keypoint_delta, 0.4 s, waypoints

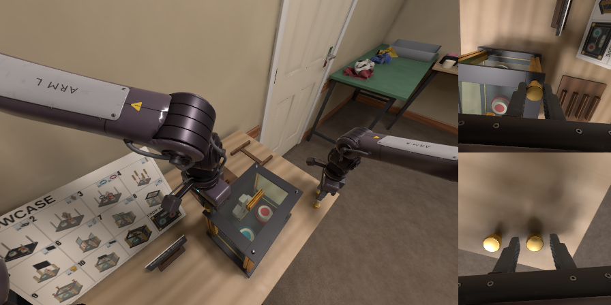R 371 615 368, 0 100 0, 42 0 91, 44. L -54 422 214, 0 100 -1, -76 0 64, 23. Base. Head 3 46. Camera 641, 0 72 70, 100 0 0

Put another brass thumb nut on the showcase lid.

R500504500512500526488500474 L499500500508499495495499507 B500499500 E501500
